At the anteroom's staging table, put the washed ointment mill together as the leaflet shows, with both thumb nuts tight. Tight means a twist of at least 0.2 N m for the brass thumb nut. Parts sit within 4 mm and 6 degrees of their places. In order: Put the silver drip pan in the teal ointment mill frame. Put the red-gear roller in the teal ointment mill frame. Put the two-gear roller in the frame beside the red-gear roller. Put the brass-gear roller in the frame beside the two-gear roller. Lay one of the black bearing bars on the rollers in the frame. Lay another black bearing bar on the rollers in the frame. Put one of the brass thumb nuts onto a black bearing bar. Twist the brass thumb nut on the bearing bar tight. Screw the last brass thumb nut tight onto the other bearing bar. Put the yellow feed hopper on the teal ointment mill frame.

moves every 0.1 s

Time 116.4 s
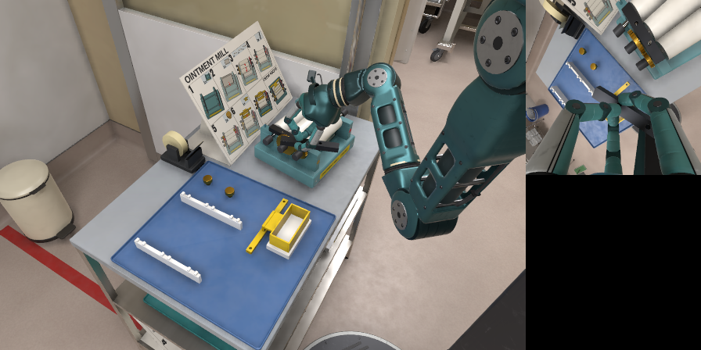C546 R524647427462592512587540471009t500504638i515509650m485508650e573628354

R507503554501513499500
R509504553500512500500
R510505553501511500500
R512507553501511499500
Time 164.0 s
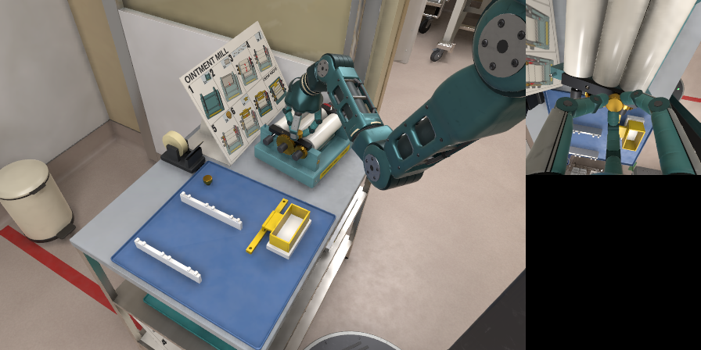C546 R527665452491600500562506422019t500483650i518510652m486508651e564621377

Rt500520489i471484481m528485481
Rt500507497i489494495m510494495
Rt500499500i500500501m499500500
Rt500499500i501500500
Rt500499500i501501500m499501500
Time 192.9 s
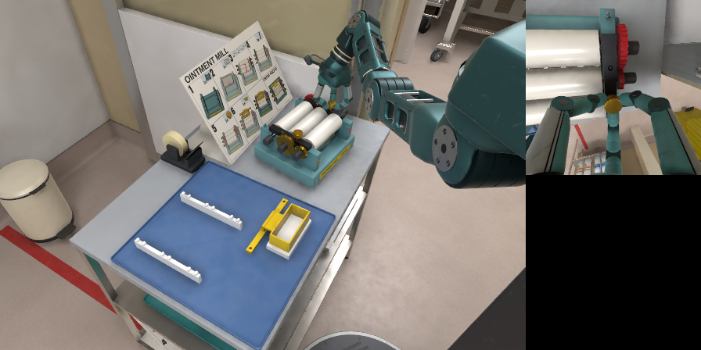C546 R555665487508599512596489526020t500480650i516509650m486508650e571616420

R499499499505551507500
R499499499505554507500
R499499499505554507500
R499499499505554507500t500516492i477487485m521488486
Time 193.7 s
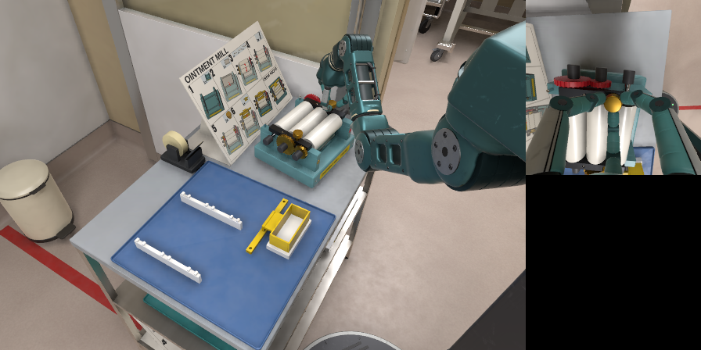C546 R555664486507599513545508411024t500478650i518510651m484509650e567638405

hold
R500500500500500500500
R500500500m501499500
Rt500501500
R500500500500493499500i498499499m502499500
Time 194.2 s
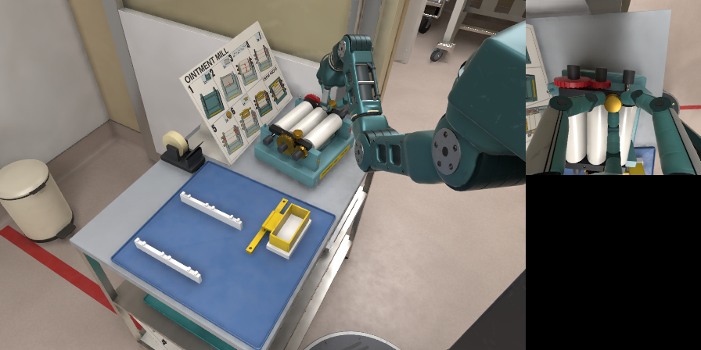C546 R555664487507599513545508411025t500478650i518510651m484509650e567638405

R500500500498473496500
R501500500496454493500
R501500501495447493500t500502499i497498498
R500500501495446494500i497498499
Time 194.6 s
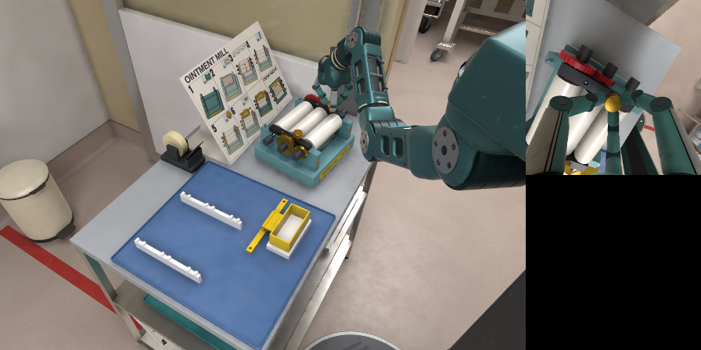C546 R555665486509599512587498450024t500478650i518510651m485509650e570633410

R500500501496446494500m502499499
R500500501496447494500t500502500i493496497m506497498
R499499500496449494500t500513495i479488488m519489489
R499499500496456495500t500523488i468482476m530482477
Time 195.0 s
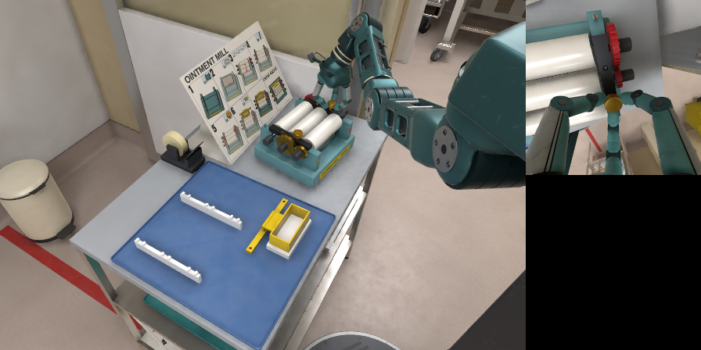C546 R556665487508599513595488529022t500480650i517510651m485508650e571618419

R498499500499490499500t500524487i466481474m531482475
R498499500502528503500t500523487
R499499500504547506500
R499499500505554507500
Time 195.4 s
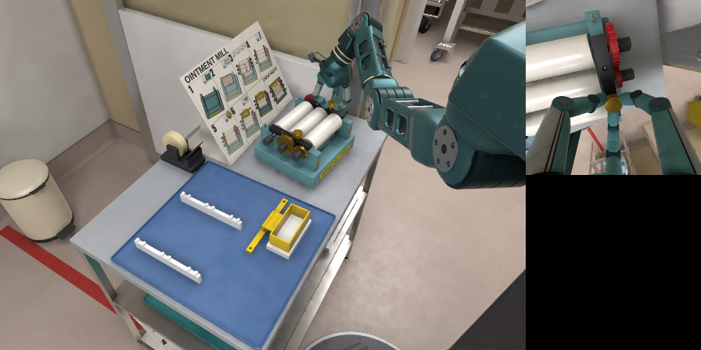C546 R555665487508599512599491507020t500481650i517510651m486508650e571622417

R499499500505555507500
R499499500505555507500t500521488i470483477m528484479
R499499500505554507500t500510495i485491492m514492492
R499499500505553506500t500500499i500500501m500500501
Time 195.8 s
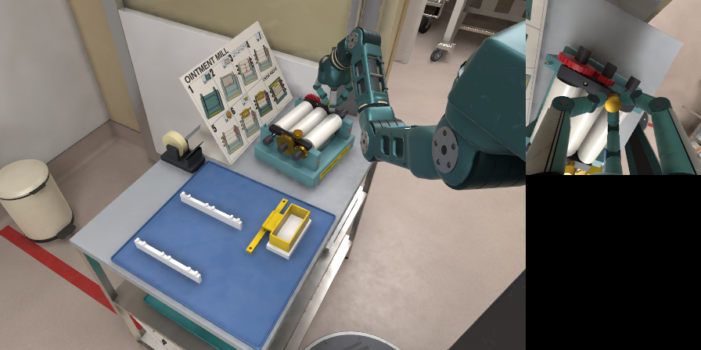C546 R555665486508599511572502431020t500480650i517510650m487508649e569636408

R500499501503521502500t500499499i501500500m499501500
R500500500499478497500
R501501500496453494500
R501501501496446494500t500501500
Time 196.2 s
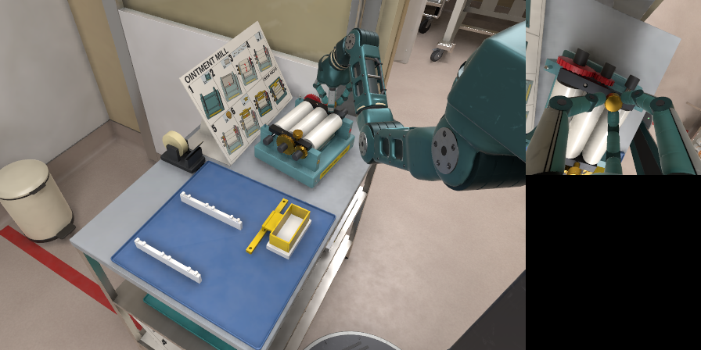C546 R555664486509599512581500441024t500478649i519511651m485509650e570634409

R500501501496445494500
R500500500495445493500t500495503i501501501m497502502
R500499500495447494500t500506498i486492493m512493494
R499500500495451494500t500518491i473484482m525485483
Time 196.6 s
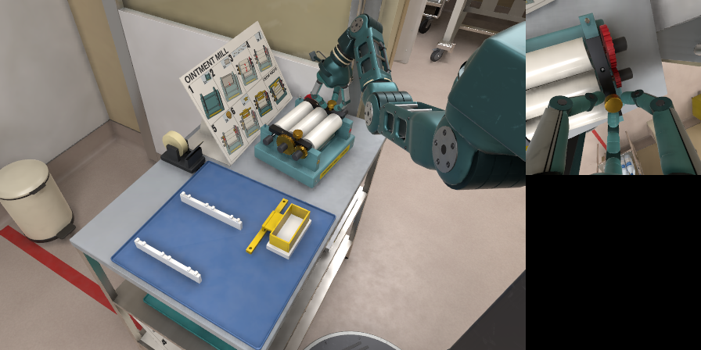C546 R555665487508599513597489520025t500477651i518510651m484509650e571620418

R499500499497471497500t500526485i466481474m533481474
R498499499501510502500t500523487m531482476
R499499499503539505500
R498499499504551506500m530483477
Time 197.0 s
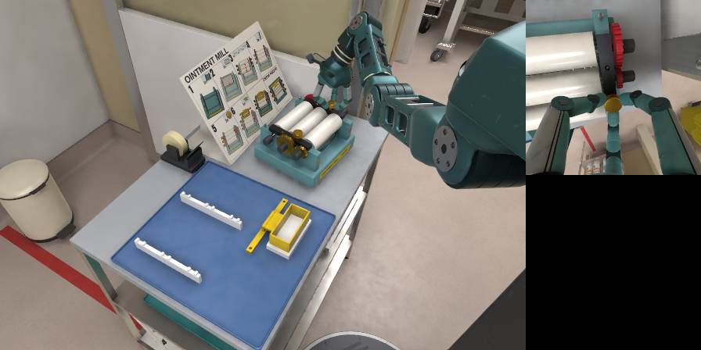C546 R556665487508599513598490517020t500480649i516509650m486508649e571621418

R498499499504554507500
R499499500505555507500
R499499500506555507500t500515493i478487486m520488487
R499499500506554507500t500504499i494497498m505497498
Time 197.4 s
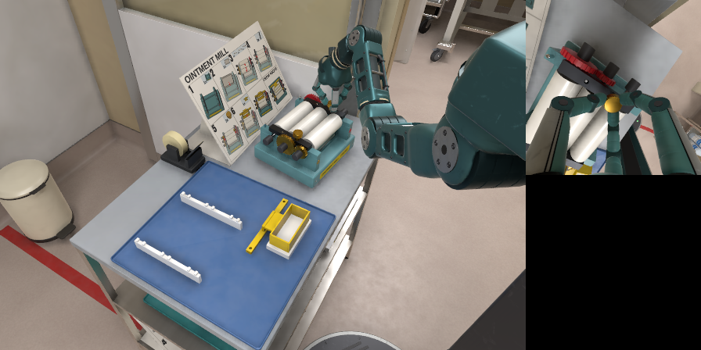C546 R555665486508599512579500438020t500480650i516509650m487508649e569634409

R499499500505540505500t500500499i501500500m499500500
R500500501501500500500t500500499
R500501501497462495500
R501501500496447493500
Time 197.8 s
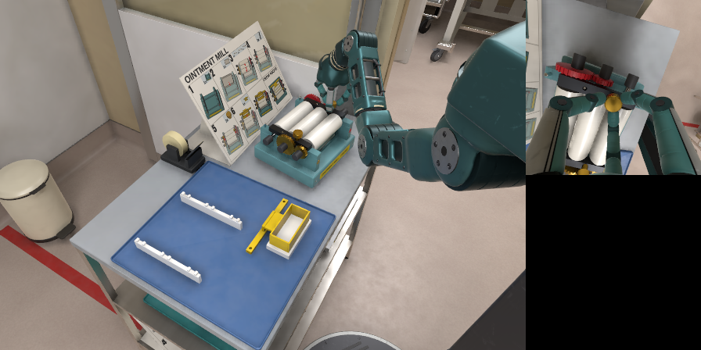C546 R555664487508599512574502433024t500479649i518511651m484509650e569635408

R501500500496445493500
R500500500495445494500i498499499
R499500500495446494500t500501501i494496498m504497499
R499500500495448494500t500512495i480488489m518489490
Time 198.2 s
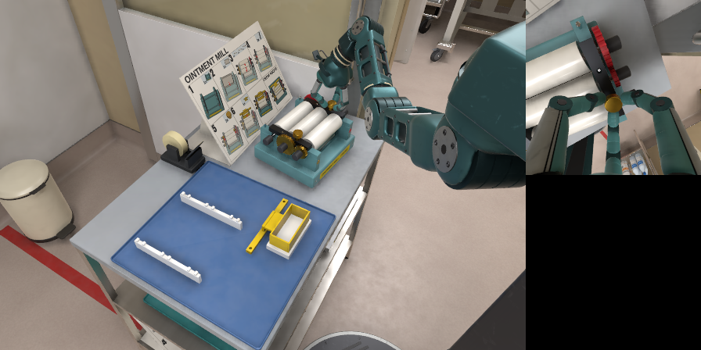C546 R555665487509599513599490509024t500478650i518510651m484509650e571623417

R499500500496455495500t500523488i469482477m530483478
R498500499499489499500t500524486i468481475m531482475
R498499499502527504500i469482476m530483476
R499499499503547506500
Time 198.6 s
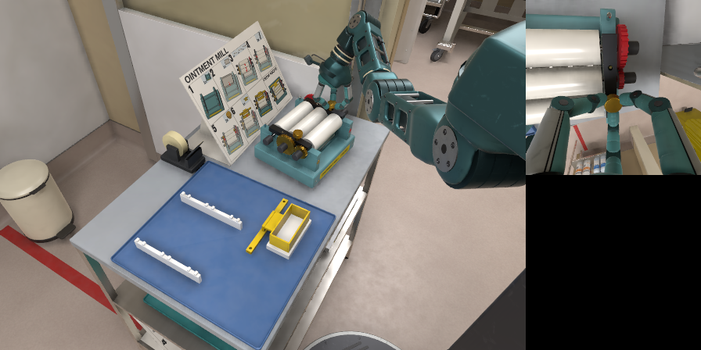C546 R556665487508599513596489527020t500480649i516509650m486508649e571619419

R499499499504554507500
R499499499505555507500
R499499500505554507500t500521489i472484480m527484480
R499499500505555507500t500510496i486492493m513492493
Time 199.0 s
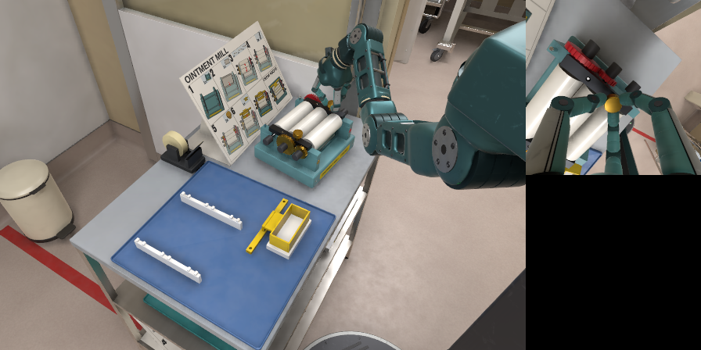C546 R555665487508599512585499447020t500480650i516509650m486508649e570633410

R499499500505554507500t500500499i500500501m500500501
R499499500505538505500t500499499i501500500m499500500
R500500500503516502500t500500499
R500501500
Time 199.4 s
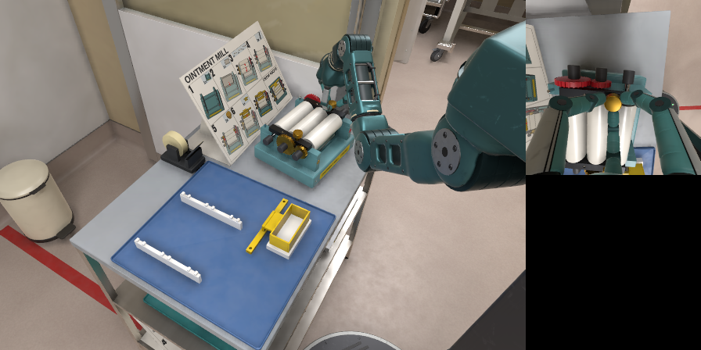C546 R555664487508599513544508411024t500478649i518510651m484509650e567638405

hold
R500501500500499500500m502499499
R500501500498483498500t500501500i498499499m503498499
R500501500496461495500
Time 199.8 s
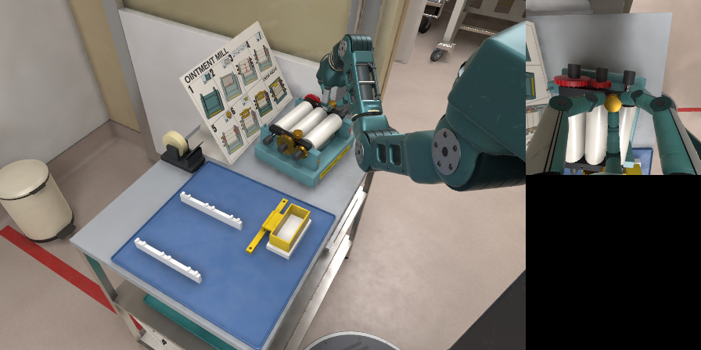C546 R555664487508599513553507416024t500478649i518510651m484509650e567638406

R501501500495449493500t500502500
R501500501496446493500i497498499
R500500501496446494500
R500500500495446494500t500497502i500500501m498501502
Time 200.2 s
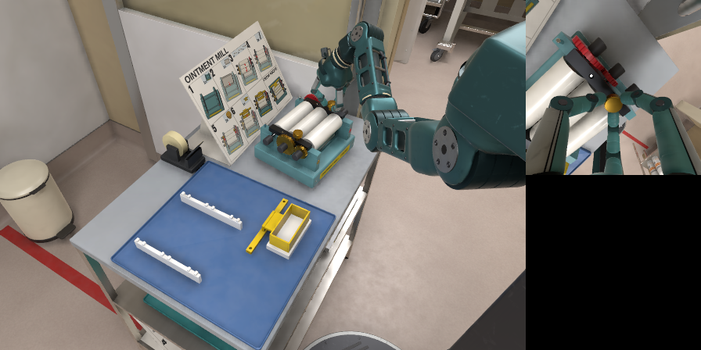C546 R555665487509599513598494479024t500479650i518510651m484509650e571629413

R500500500495447494500t500507497i486492493m512493494
R499500500495450494500t500519490i473485482m525485483
R498499500497471497500t500526485i467481474m532482475
R498499499501510501500
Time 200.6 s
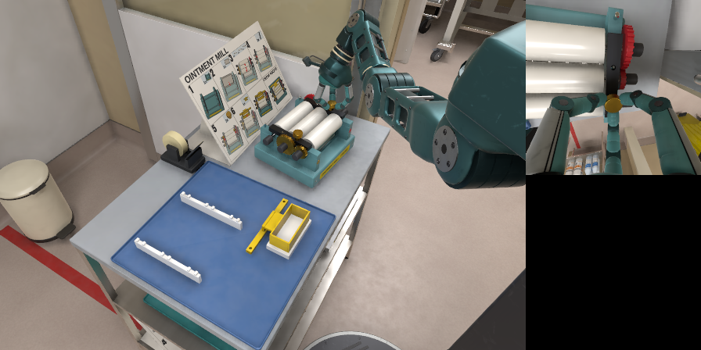C546 R556665487508599513589487543020t500480649i516509650m486508650e571613422

R498498499503539505500t500523487
R499498499504551507500
R499499500505555507500
R499499500505556507500
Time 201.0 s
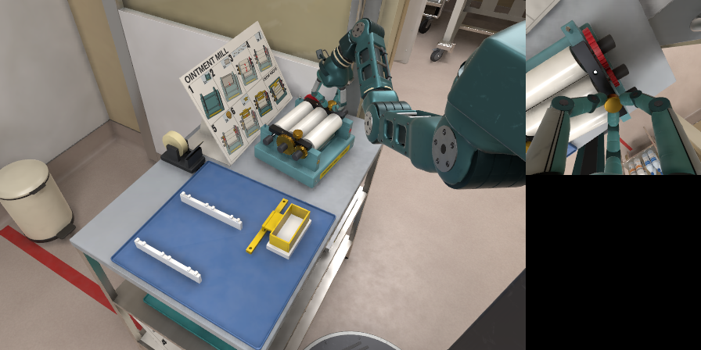C546 R555665487509599512597494476020t500480650i516509650m486508649e571629413

R499498500506555507500t500516492i478487486m521488486
R499498500506555507500t500504498i494497498m505497498
R499498500505540505500t500500499i501500500m500500501
R500499500501499500500t500499499m499500500
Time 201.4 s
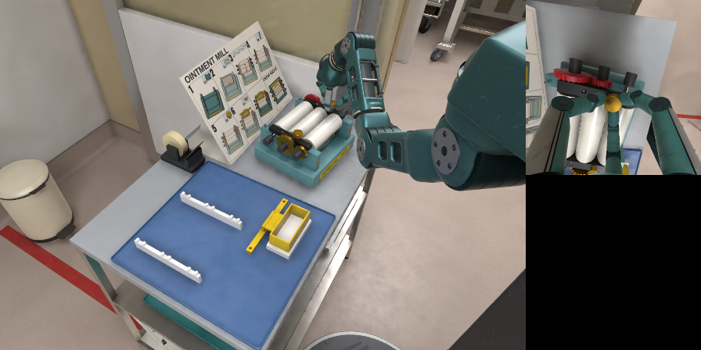C546 R555664486508599512555506416023t500479650i517510651m485509650e567638406

R500500500497462495500i500500499
R501501501496448493500
R500501501496446494500t500501500
R500500500495445494500
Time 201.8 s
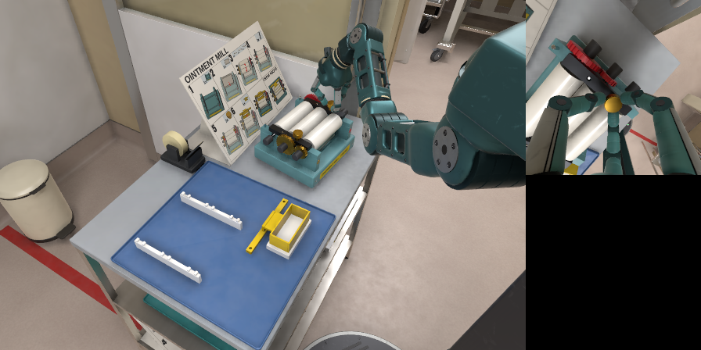C546 R555665487509599513595496469025t500478649i518511651m484509650e571630412

R500499500495446494500t500501501i494497498m505497498
R499500500495449494500t500512495i480488489m519489489
R499500500496456495500t500523488i469482478m530483478
R498499499499489499500t500524486i468481475m531482476
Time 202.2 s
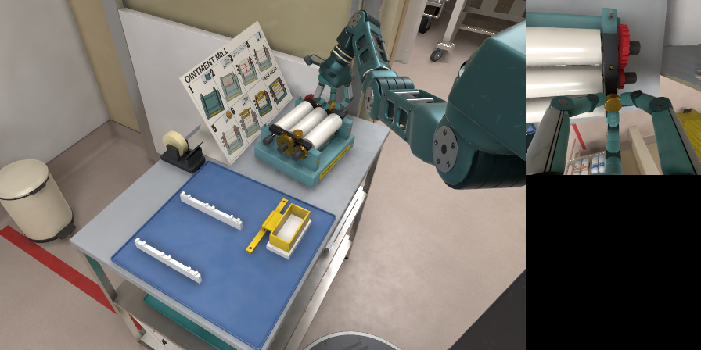C546 R556665487508599513589487543020t500480649i516510650m486508649e571613421

R498499499502528503500i469482476m530483477
R498499499504548506500t500522487m529483477
R498499500505553507500
R499499500505555507500
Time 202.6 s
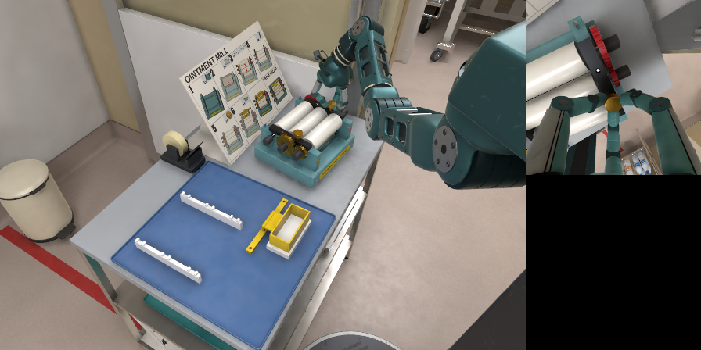C546 R555665487508599512599493486020t500480649i516509650m487508649e571627414

R499499500505555507500t500521489i471483479m526485481
R499499500506554507500t500510495i486492492m513493493
R499499500506553507500t500500499i500500501m500500501
R500499501503521503500t500500499i501500500m499500500
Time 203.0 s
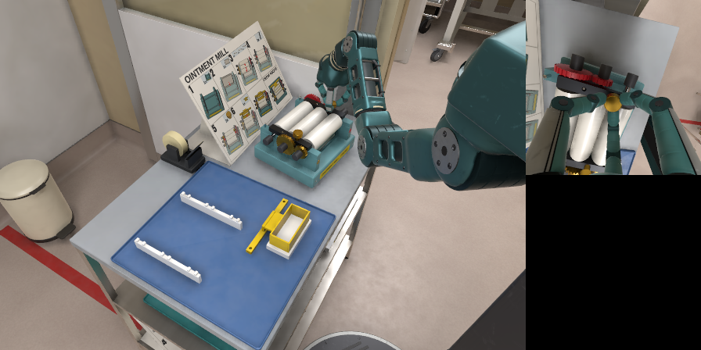C546 R555664486508599512557505418021t500479650i517510650m486508649e568637406

R500500501499477497500
R501501501496452494500t500501500
R501501500495446493500
R500501500496445493500i498499499
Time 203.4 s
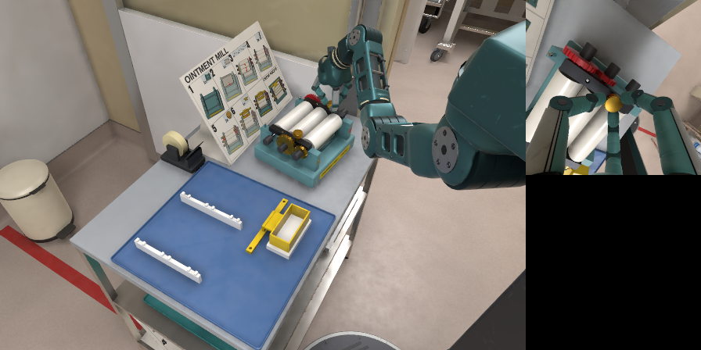C546 R555664487509599512591497459024t500479650i518511651m484509650e570632411

R500501500496444494500t500495502i502501501m497502502
R500500500495446494500t500507498i487492494m512493495
R499500500495450494500t500519491i474485483m525486484
R498499499497471497500t500527485i467481475m532482475
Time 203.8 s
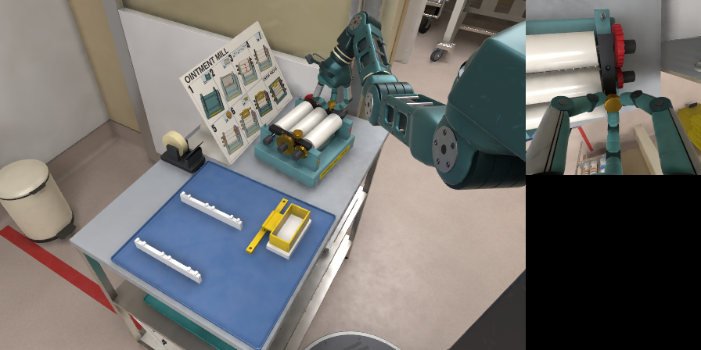C546 R556665487508599513592487537021t500480650i516509650m485508650e571615421

R498499499500510502500t500524486
R499499499503539505500i469482476
R499499499504551506500
R499499499504554507500
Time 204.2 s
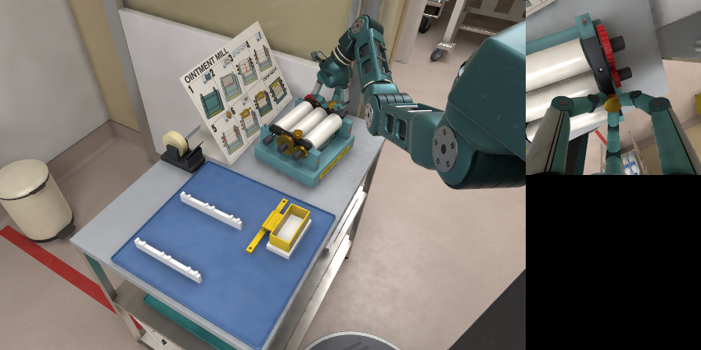C546 R556665487509599512600492496020t500480650i516509650m486508649e571625416

R499499499505554507500
R499499499505554507500t500516492i479488486m521488487
R499499500505554507500t500504499i494497498m505497498
R499499500505548506500t500499500i500500501m499500501
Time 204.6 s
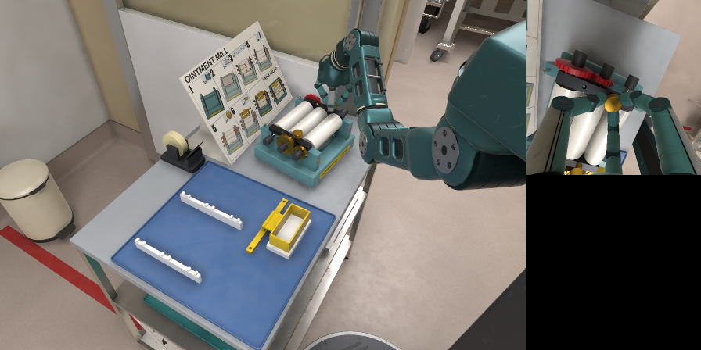C546 R555665487508599511565503424021t500479650i516509650m486508649e568636407

R499499500504527504500i501500500
hold
hold
Rm501499499
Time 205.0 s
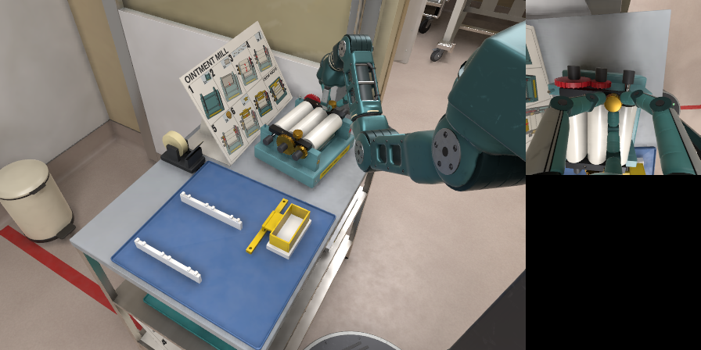C546 R555664487507599513544509411024t500478650i518510651m484509651e567638405

R500501500499493498500i498499499
R500501500497473496500t500501499m502499498
R501501500496454494500
R501500501496446494500i497498499m502499499
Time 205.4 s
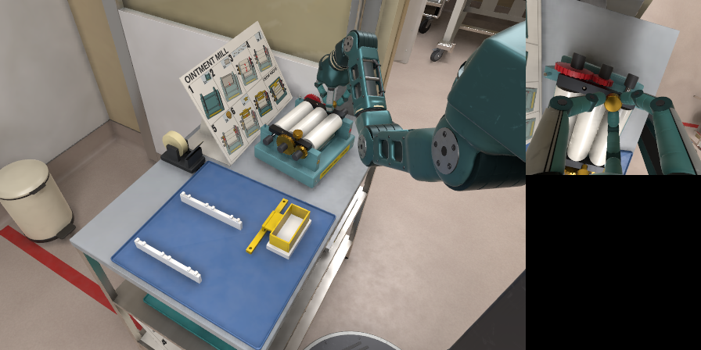C546 R555665486509599513575502434024t500478650i518510651m485509649e569636408

R500500501495446494500
R500500500495446493500i497498498
R499500500496446493500t500502500i493496498m504497499
R499499500496448494500t500513495i480488489m518490490
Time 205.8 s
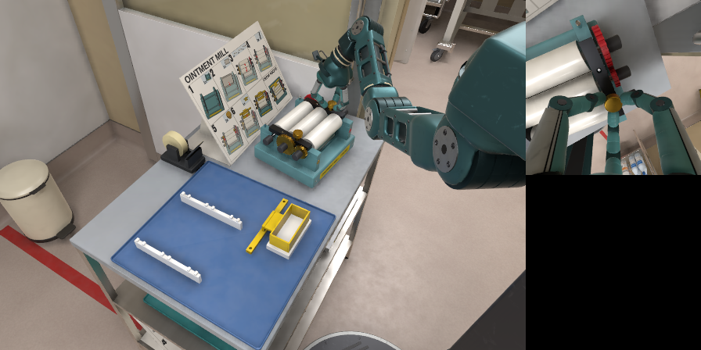C546 R555665487509599513599490510024t500478650i518510650m485509650e571623417

R499499500496456495500t500523488i469482477m529483479
R498499500498490499500t500524486i467481474m530483476
R498499499502528504500t500523487
R498499499504547506500i468482475
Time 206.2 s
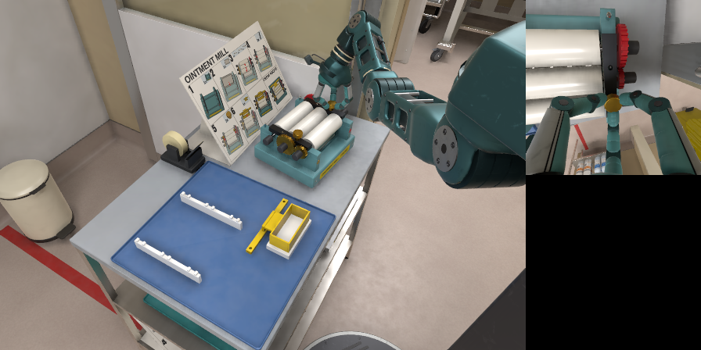C546 R556665487508599513596489526020t500480649i516509650m486508649e571618419

R499499499504553507500
R499499500505556507500m529483477
R499499500505556507500t500521489i471483479m526485481
R499499500505555507500t500510495i486492492m513493493
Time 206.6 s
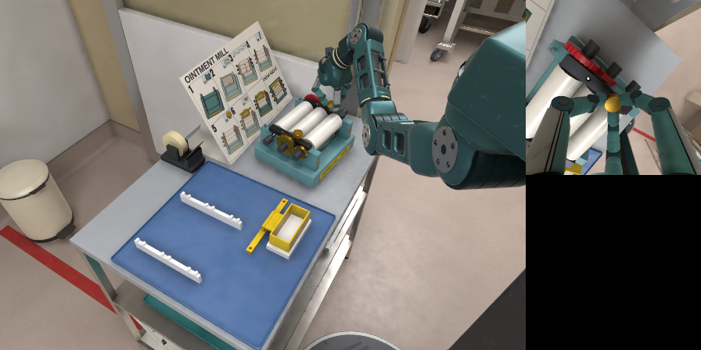C546 R555665486508599511585499447020t500480650i516509650m487508649e570633410

R499499500506553507500t500500499i500500501m500500501
R499499500503521503500t500499499i501500500m499500500
R500500500499477497500
R501501501497453493500t500501500
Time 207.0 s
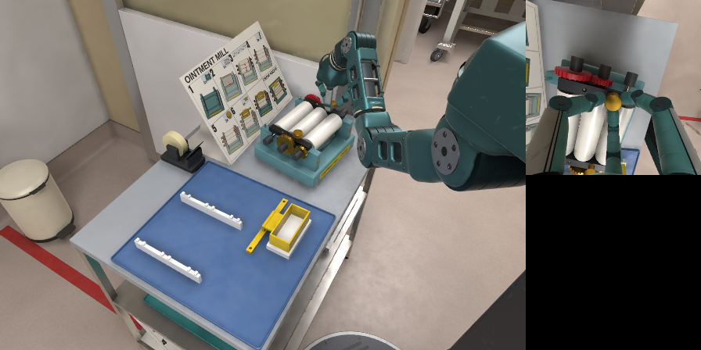C546 R555664486508599512568504426024t500478649i518511651m485509649e569636407

R500501501496446493500
R500500501495445494500i498499499
R500500500495445494500t500496503i501500501m497502503
R500499500496448494500t500507497i486492493m511494495
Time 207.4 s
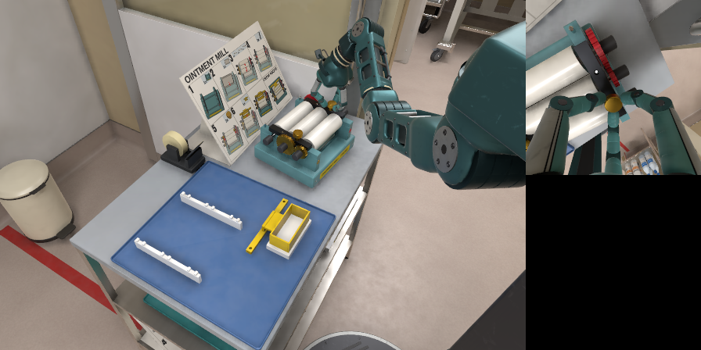C546 R555665487508599513600491500025t500478650i518511651m484509650e571624416

R499499500496451494500t500519491i473484483m525486484
R498500500496463496500t500526485i466481474m532482475
R498500499498485499500
R498500499501511501500
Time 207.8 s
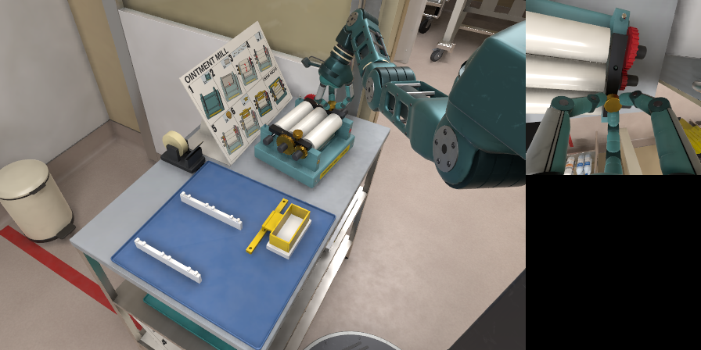C546 R556665487507599513586487549020t500480649i516509650m486508650e570611422

R498500499503534503500t500523487
R499500499504548506500
R499500499504553507500
R498500499504553507500
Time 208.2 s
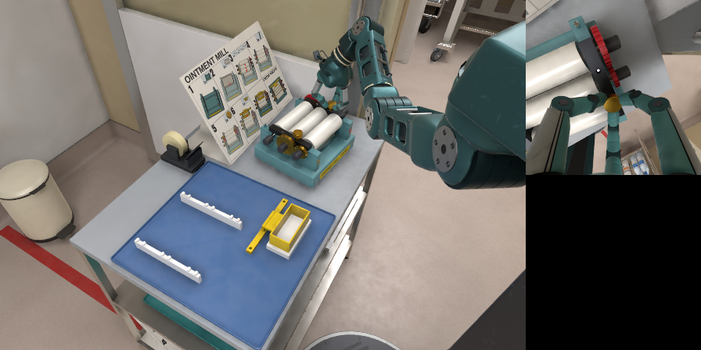C546 R556665487508599512599493488020t500480650i516509650m486508649e571626415

R498500500505552507500
R499500500505552507500m529484478
R499500500505553507500
R499500501505543505500
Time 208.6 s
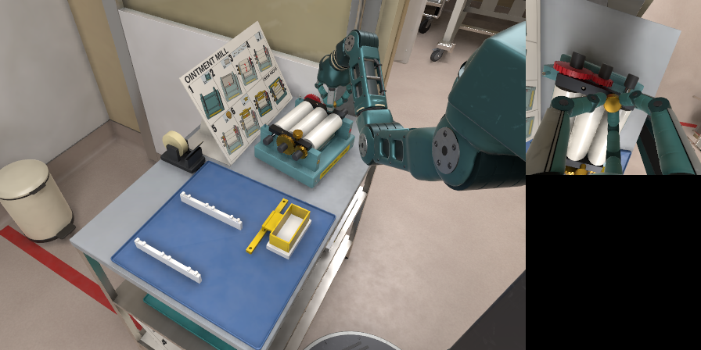C546 R555665486508599511561504421019t500480650i515509650m487508649e568637407

R499500501504521502500
R500500501502506501500
R500500501
hold
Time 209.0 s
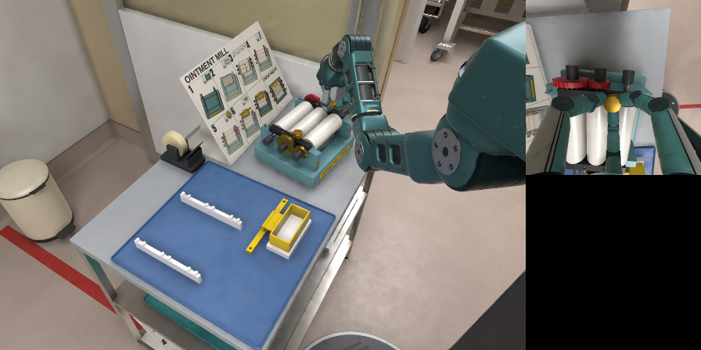C546 R555665486507599512544507411019t500480650i515509650m487508649e567638405

R500500501501499499500t500514493i481489489m517490490
R500500501501498499500t500501499i498499499m502499499
R500500501500488499500t500499500i501500500m499500500
R500501500498469496500t500499500
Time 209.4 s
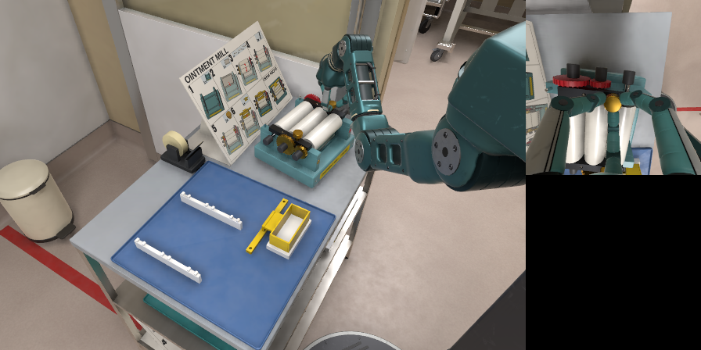C546 R555665486508599512551507414023t500478650i517510651m485509649e567638406

R501501500496453494500
R501501501495447494500
R500500501496446494500
R499499501496446494500i498499499
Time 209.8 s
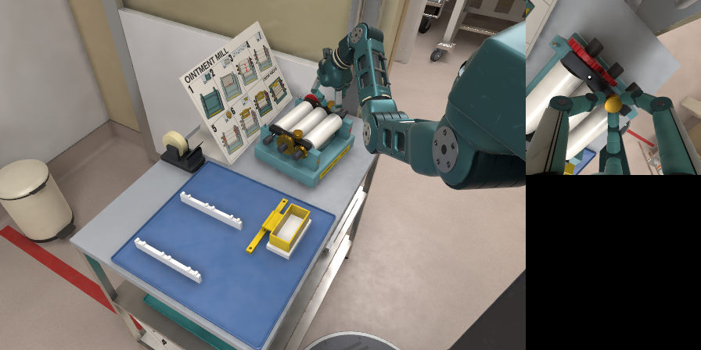C546 R555665487509599513596495473025t500478650i518510651m484509649e571630412

R499499501495447494500m500500501
R499499500496451494500t500512495i483490491m515492493
R499500500497457495500t500523488i471483480m527484481
Rt500525486i467481475m531482476
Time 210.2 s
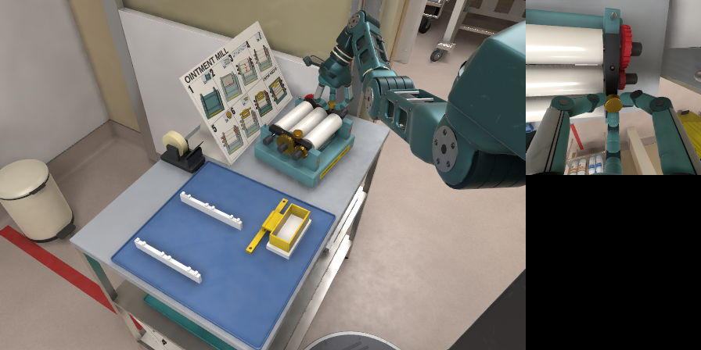C546 R555665487508599513588487545021t500480649i517510650m485508650e570613422

R499499499500502500500
R499499499502526503500t500523487
R499500499503544505500
R499499499504551506500
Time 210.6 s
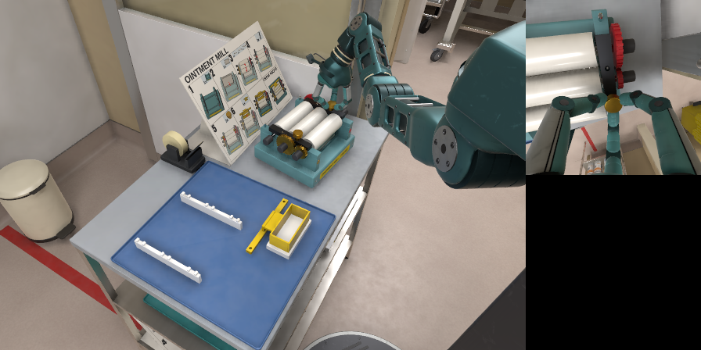C546 R555665487508599512598490516020t500481649i516509650m486508649e571621418

R499499499505552507500
R499500500505552507500
R499499500505553507500
R499499500505553506500m529484478
